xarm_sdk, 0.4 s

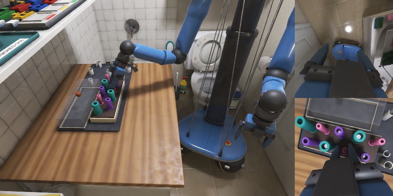R 477 -567 106, 37 -34 -87, -67 -75 1, 29. L 510 150 55, 0 0 -100, 0 -100 0, 94. Camera 1078 -10 683, -66 -37 -66, -46 89 -4
right.set_servo_cartesian([476.8, -566.9, 105.5, 179.6, -30.1, -41.5])
right.set_gripper_position(262)
left.set_servo_cartesian([510.3, 149.9, 54.7, 180.0, 0.0, 0.0])
left.set_gripper_position(850)

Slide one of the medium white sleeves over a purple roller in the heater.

right.set_servo_cartesian([475.8, -566.7, 121.7, 179.6, -30.1, -41.5])
left.set_servo_cartesian([510.4, 149.8, 54.6, 180.0, 0.0, 0.1])
